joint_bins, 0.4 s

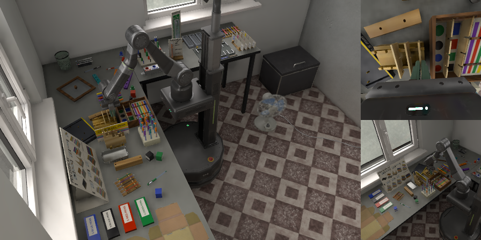R joints -5 44 94 0 42 99, 530 -25 77, 0 0 -100, -100 6 0, 3. Torso joints 415. Base. Camera 735 1463 1514, -28 -63 -72, -90 43 -2

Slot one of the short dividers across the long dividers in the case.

128 118 128 128 138 123 1 128 128 128 128
